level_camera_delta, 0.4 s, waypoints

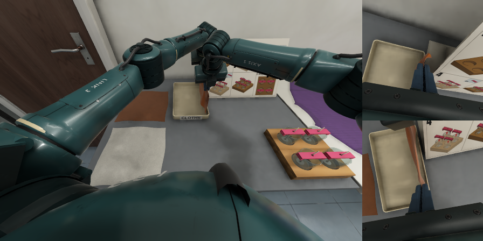R 114 306 465, 8 90 42, 99 -10 3, 2. L 109 305 636, 8 87 49, 99 -10 2, 2. Base. Head 17 49. Camera 453, 0 75 66, 100 0 0

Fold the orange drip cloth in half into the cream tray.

R502508501492501499499 L501508500498501500503 B500500500 E499500
